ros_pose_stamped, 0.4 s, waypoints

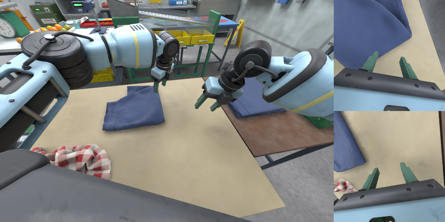R 531 -66 120, 6 29 -96, 25 -93 -26, 60. L 655 156 85, 5 19 -98, 93 -35 -2, 60. Base. Camera 209 17 444, 63 14 -77, 22 -98 0
right_pose: {position: {x: 0.5315, y: -0.0656, z: 0.1197}, orientation: {x: -0.982, y: -0.122, z: -0.047, w: 0.140}}
right_gripper: {position: 0.0597}
left_pose: {position: {x: 0.6549, y: 0.1555, z: 0.0852}, orientation: {x: -0.820, y: -0.564, z: -0.075, w: 0.065}}
left_gripper: {position: 0.0603}
base: {forward: 0.0000, left: 0.0000, turn_left: 0.000}

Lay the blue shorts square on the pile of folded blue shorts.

right_pose: {position: {x: 0.5191, y: 0.0413, z: 0.0985}, orientation: {x: -0.971, y: -0.157, z: -0.059, w: 0.171}}
left_pose: {position: {x: 0.6802, y: 0.1751, z: 0.0863}, orientation: {x: -0.919, y: -0.359, z: -0.078, w: 0.140}}
